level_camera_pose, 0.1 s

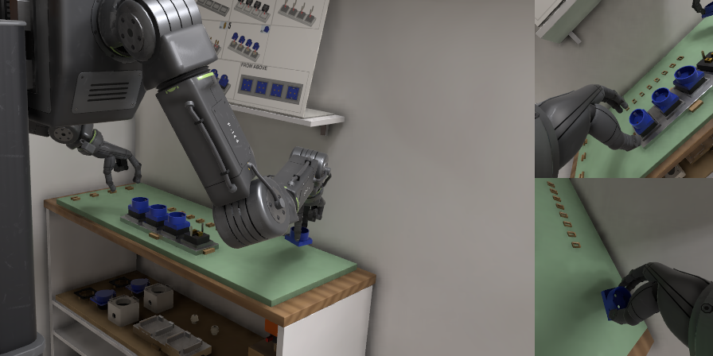R 96 466 1292, -3 100 4, 19 -3 98, 35, tips 13 15 105, 20 62 105, 6 63 105, -8 33 49, -18 33 44. L -319 428 1462, 20 97 11, -75 22 -62, 49, tips 13 -8 104, 20 -70 105, 6 -70 105, -8 -34 56, -18 -33 50. Base. Camera 550, 2 26 97, 100 -6 0
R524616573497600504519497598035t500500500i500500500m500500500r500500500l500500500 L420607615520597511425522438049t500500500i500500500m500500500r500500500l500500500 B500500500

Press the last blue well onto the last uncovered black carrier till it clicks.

R509613576493600507516494599021t501512498i500495500m500494499r500501499l500501499 L420607616520597511425522438050l500500499
